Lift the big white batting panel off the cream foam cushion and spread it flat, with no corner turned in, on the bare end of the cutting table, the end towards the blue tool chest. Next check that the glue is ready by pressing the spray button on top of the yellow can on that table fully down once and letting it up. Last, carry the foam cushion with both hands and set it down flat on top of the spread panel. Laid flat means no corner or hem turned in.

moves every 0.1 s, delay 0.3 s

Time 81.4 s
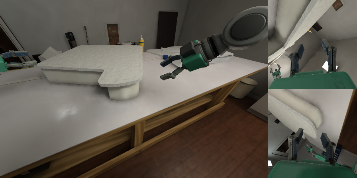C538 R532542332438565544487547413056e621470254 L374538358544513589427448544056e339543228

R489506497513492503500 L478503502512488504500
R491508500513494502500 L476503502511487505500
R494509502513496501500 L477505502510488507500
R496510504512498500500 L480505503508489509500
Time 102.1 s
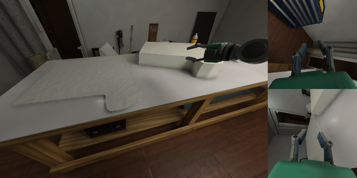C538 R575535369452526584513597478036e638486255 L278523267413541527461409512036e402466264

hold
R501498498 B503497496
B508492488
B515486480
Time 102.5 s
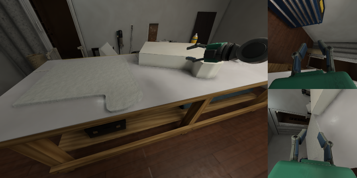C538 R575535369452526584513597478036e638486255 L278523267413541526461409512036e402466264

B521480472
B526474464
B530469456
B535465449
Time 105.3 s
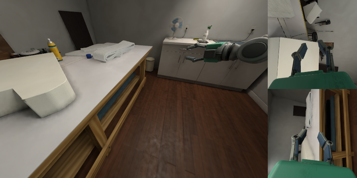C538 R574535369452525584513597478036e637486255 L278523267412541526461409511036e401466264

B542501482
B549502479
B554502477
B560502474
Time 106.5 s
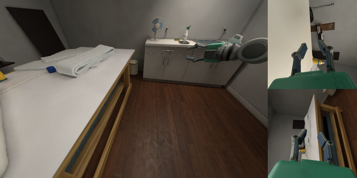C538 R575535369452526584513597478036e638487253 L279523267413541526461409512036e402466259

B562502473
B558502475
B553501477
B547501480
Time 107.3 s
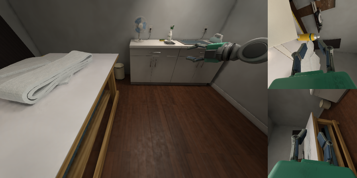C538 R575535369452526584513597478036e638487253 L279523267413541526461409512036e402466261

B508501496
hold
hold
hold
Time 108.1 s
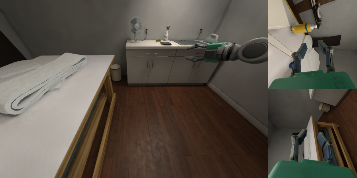C538 R575535369452526584513597478036e638486255 L279523267413541526461409512036e402466264

L493499501
L483500503
L469501505
L458502507
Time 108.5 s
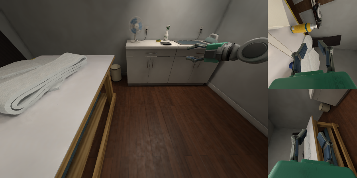C538 R575535369452526584513597478036e638486255 L278523267413541526461409512036e402466264

L451503509
L448502510501499501500
L449502510e457525488
L453501509e462532502
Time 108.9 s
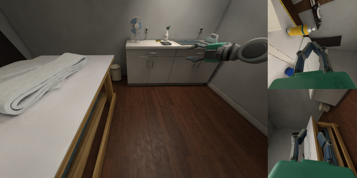C538 R575535369452526584513597478036e638486255 L263524271413541526460409512000e391469261

L465500506e473530510
L478498504e483523510
L491496501e491512505
L499496500e497504502
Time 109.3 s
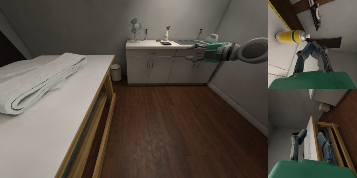C538 R575535369452526584513597478036e639487255 L242526275412541525461409511000e373479256

Le499502500
hold
hold
L494500501
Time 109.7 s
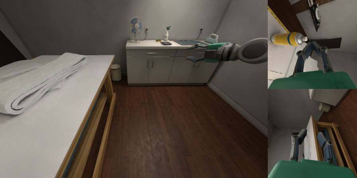C538 R575535369452526584513597478036e639487255 L238526276412541525461409511000e369485258

L487502503
L478505505499499500500
L473506507
L476508506500500500500
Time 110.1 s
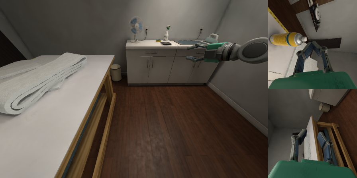C538 R575535369452526584513597478036e639487255 L236526277412540526461409511000e367486258

L482509504
L491509501
L498510500
L501508500
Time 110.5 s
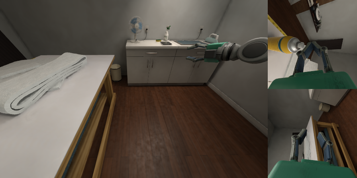C538 R575535369452526584513597478036e639487255 L226530280412541524460409512000e359501262

L501509499
L499513499
L498516499
L497517498
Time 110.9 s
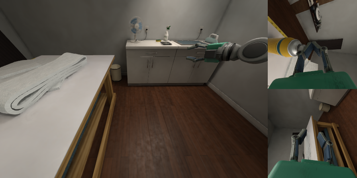C538 R575535369452526584513597478036e639487255 L224534281412540525461409511000e356505261

L496519498
hold
hold
hold
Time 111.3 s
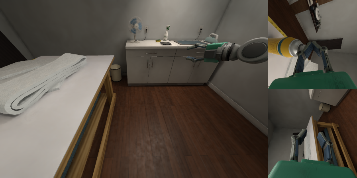C538 R575535369452525584513597478036e637487256 L223535282411539525462408511000e353507262

L494515496
L495510497
L496501498
L499491498500500500500
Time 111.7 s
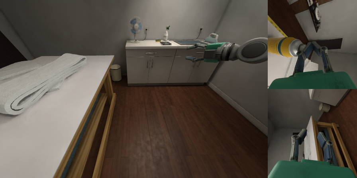C538 R575535369452525584513597478036e636486256 L223535282412539525462408511000e353507262

L505484498500500500500e508484501
L513478497500500500500
L527477495499502499500
L537482494498504498500
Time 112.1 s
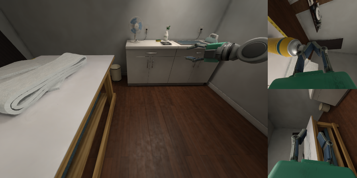C538 R575535369452526584513597478036e638486255 L224533281412541525461409512000e355506261

L541487503499508497500
L539493514499511497500
L533498526498515498500e515478490
L529500535498517499500e508486490
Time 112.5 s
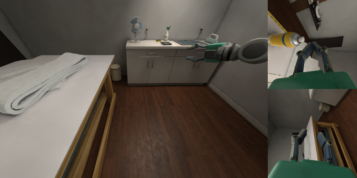C538 R575535369452526584513597478036e639487255 L236526280414543528460410515000e365492261

L526501538499518499500
L527500539500519499500
L528499540501518499500
L529498541502517499500
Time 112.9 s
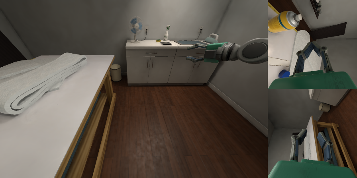C538 R575535369452526584513597478036e638487255 L249525292423545545463411526000e372480256

L531498542504516497500
L531499542506516496500
L531499543508515496500e495502497
L531499543509515497500e493504496
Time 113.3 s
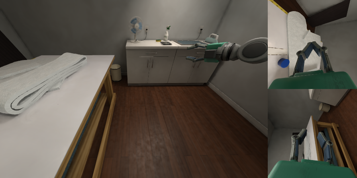C538 R575535369452526584513597478036e638486255 L261526310438545564469411533000e374478255

L531498543509515499500e493506499
L531498543508515500500e492508502
L530498542507514502500
L528499538506513504500
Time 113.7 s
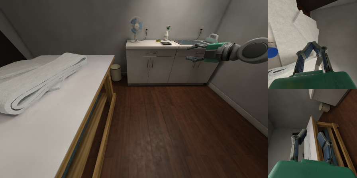C538 R575535369452526584513597478036e638486255 L274526330457540581472409530000e373478254

L521499528505510504500
L514498517503506503500
L507498507501503502500
hold
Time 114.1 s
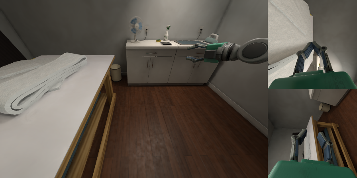C538 R575535369452526584513597478036e639487255 L286527347473530591481405526000e370481256

hold
hold
hold
hold
L502497498
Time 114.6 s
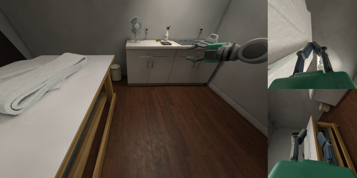C538 R575535369452526584513597478036e639487255 L289527351476528593484404525000e370483257

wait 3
B499500501
B493499508
B481498520
B467496534
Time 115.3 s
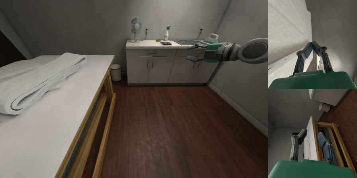C538 R575535369452526584513597478036e638487255 L289526350476528593484405525000e370482256

B455494547
B447491557
B441490563
B439490564
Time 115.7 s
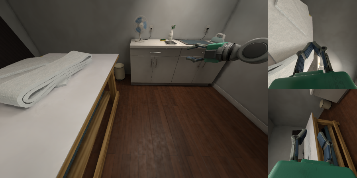C538 R575536368452526584513597478036e639486253 L289527350475529593484405525000e370482255

B440490564
B445491559
B453492551
B464495540
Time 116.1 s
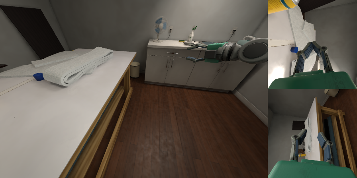C538 R576535369452526584513597478036e640487254 L289527350476528593484405525000e371482256

B476497527
B489499513
B493504510
B487512520
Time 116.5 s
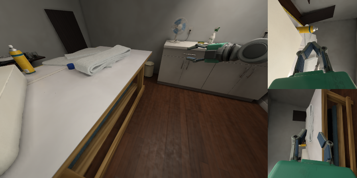C538 R576535369452526584513597478036e639487256 L289526351476528593484404524000e370482258

B475520535
B465527548
L492502493501500499500 B457533559
B452535565
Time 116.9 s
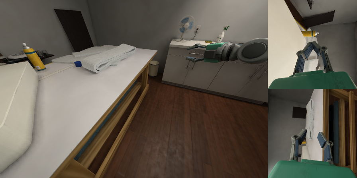C538 R575536369452526584513597477036e636486254 L289526351475529593484405525000e368483255

B450535568
B452533566
B457530560
B463525551
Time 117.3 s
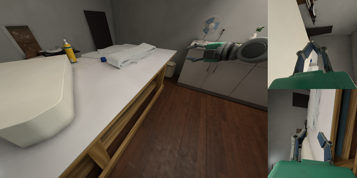C538 R574535369452526584513597478036e637485254 L288527350475528593483405525000e368483256

B473519538
B485512523
hold
hold
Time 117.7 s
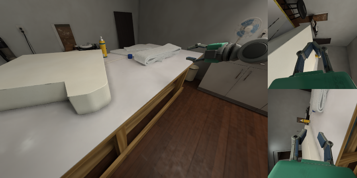C538 R576535369452526584514597478036e641487255 L289527350476528593483404524000e372482257

hold
hold
hold
hold
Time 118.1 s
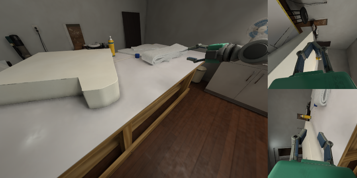C538 R577535369452526584513597478036e641488254 L290526351476528593484404525000e372481256

hold
hold
hold
hold
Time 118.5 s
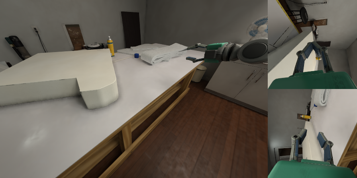C538 R575535369452526584513597478036e638487255 L289526350475528593484404525000e370482257

R494500501502498500530 L502501499500501500540
R484502504504496500500 L501506499501502501540
R471506509506493500500 L501513499501503502540
R460508513508491500500 L501518499502505502540
